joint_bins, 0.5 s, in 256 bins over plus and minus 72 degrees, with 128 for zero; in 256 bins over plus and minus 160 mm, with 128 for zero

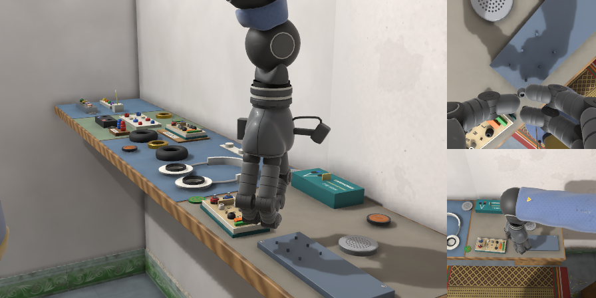R joints 121 15 -110 120 -65 20 -50, 587 59 46, 0 1 -100, -44 -90 -1, 2, tips 0 -13 159, 15 13 160, -15 9 159. Torso joints 458. Camera 473 -696 361, 6 96 -26, 100 -6 0

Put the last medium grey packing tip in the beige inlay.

132 117 130 128 134 131 72 0 128 128 128 128 128 128 128 128 128 127
